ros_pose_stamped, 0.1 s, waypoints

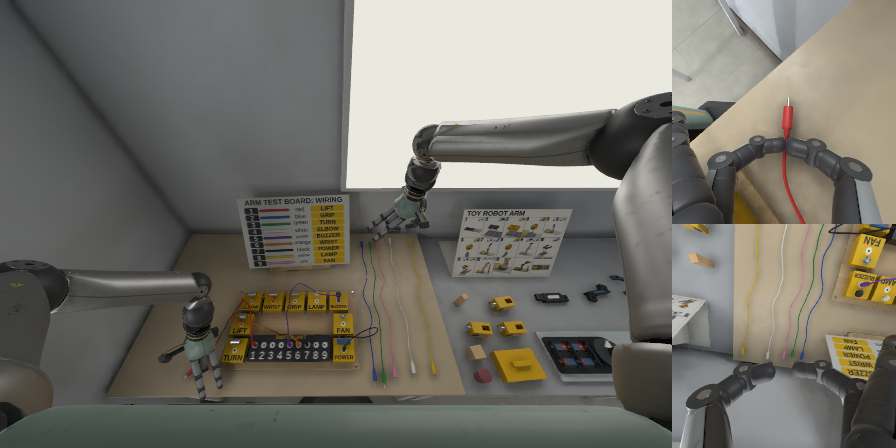R 596 -213 287, 0 0 -100, -25 97 0, 16, tips 0 -18 129, 23 103 129, 0 16 130, -23 103 129. L 263 435 15, -40 24 -88, 70 70 -13, 0, tips 0 10 129, 23 -102 129, 0 -5 132, -23 -103 129. Base. Head 0 49. Camera 134 1 843, 66 0 -75, 0 -100 0
right_pose: {position: {x: 0.5962, y: -0.2127, z: 0.2871}, orientation: {x: -0.127, y: 0.992, z: 0.000, w: 0.000}}
right_gripper: {position: 0.0163}
right_thumb: {thumb_x: 0.0000, thumb_y: -0.0181, thumb_z: 0.1291}
right_index: {index_x: 0.0230, index_y: 0.1031, index_z: 0.1288}
right_middle: {middle_x: 0.0000, middle_y: 0.0160, middle_z: 0.1302}
right_ring: {ring_x: -0.0230, ring_y: 0.1031, ring_z: 0.1288}
left_pose: {position: {x: 0.2632, y: 0.4353, z: 0.0146}, orientation: {x: -0.384, y: -0.891, z: -0.033, w: 0.240}}
left_gripper: {position: 0.0000}
left_thumb: {thumb_x: 0.0000, thumb_y: 0.0104, thumb_z: 0.1294}
left_index: {index_x: 0.0230, index_y: -0.1024, index_z: 0.1291}
left_middle: {middle_x: 0.0000, middle_y: -0.0048, middle_z: 0.1318}
left_ring: {ring_x: -0.0230, ring_y: -0.1026, ring_z: 0.1291}
base: {forward: 0.0000, left: 0.0000, turn_left: 0.000}
head: {pan: 0.001, tilt: 0.851}

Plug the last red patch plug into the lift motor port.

right_pose: {position: {x: 0.5959, y: -0.2132, z: 0.2870}, orientation: {x: -0.124, y: 0.992, z: -0.001, w: 0.001}}
right_gripper: {position: 0.0165}
right_thumb: {thumb_x: 0.0000, thumb_y: -0.0178, thumb_z: 0.1289}
right_index: {index_x: 0.0230, index_y: 0.1032, index_z: 0.1290}
right_middle: {middle_x: 0.0000, middle_y: 0.0161, middle_z: 0.1302}
right_ring: {ring_x: -0.0230, ring_y: 0.1032, ring_z: 0.1290}
left_pose: {position: {x: 0.2761, y: 0.4315, z: 0.0526}, orientation: {x: -0.380, y: -0.893, z: -0.032, w: 0.240}}
left_thumb: {thumb_x: 0.0000, thumb_y: 0.0062, thumb_z: 0.1270}
left_index: {index_x: 0.0230, index_y: -0.1015, index_z: 0.1301}
left_middle: {middle_x: 0.0000, middle_y: 0.0024, middle_z: 0.1275}
left_ring: {ring_x: -0.0230, ring_y: -0.1018, ring_z: 0.1302}
base: {forward: -0.0003, left: -0.0001, turn_left: 0.000}
head: {pan: 0.004, tilt: 0.851}
